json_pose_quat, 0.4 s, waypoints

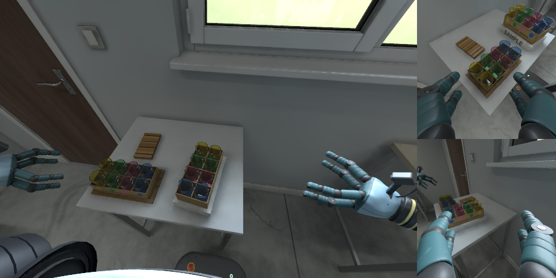R 370 -247 265, 57 79 -22, 81 -58 -2, 112, tips 19 -66 131, 19 66 131, -19 66 131, -19 -66 131. L 293 535 204, 53 -51 -68, -70 -72 0, 89, tips 19 53 131, 19 -52 131, -19 -53 131, -19 53 132. Base. Camera 128 14 627, 65 11 -75, 16 -99 0
{"right": {"position": [0.370, -0.247, 0.265], "rotation": [0.289, -0.698, -0.352, -0.552], "gripper": 0.112, "thumb": [0.019, -0.066, 0.131], "index": [0.019, 0.066, 0.131], "middle": [-0.019, 0.066, 0.131], "ring": [-0.019, -0.066, 0.131]}, "left": {"position": [0.293, 0.535, 0.204], "rotation": [0.149, 0.849, -0.346, 0.371], "gripper": 0.089, "thumb": [0.019, 0.053, 0.131], "index": [0.019, -0.052, 0.131], "middle": [-0.019, -0.053, 0.131], "ring": [-0.019, 0.053, 0.132]}, "base": [0.000, 0.000, 0.000]}

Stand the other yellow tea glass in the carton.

{"done": true}
